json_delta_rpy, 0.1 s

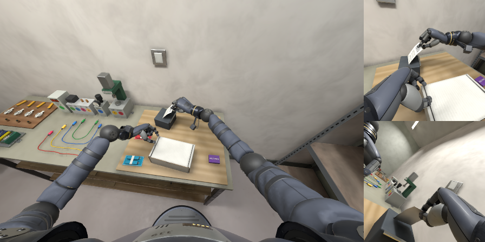R 680 57 176, 46 65 -61, 24 57 79, 0, tips 15 39 124, 17 49 125, 6 44 65, -10 41 58, -21 40 53. L 493 144 128, -14 -60 -79, -96 26 -3, 17, tips 15 -24 124, 15 -70 126, 6 -44 74, -10 -41 66, -21 -39 60. Base. Head 0 49. Camera 128 0 684, 66 0 -75, 0 -100 0

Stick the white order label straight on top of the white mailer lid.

{"right": {"position": {"x": -0.1, "y": 0.3, "z": 1.4}, "middle": {"middle_x": 0.0, "middle_y": 1.0, "middle_z": 0.3}}}
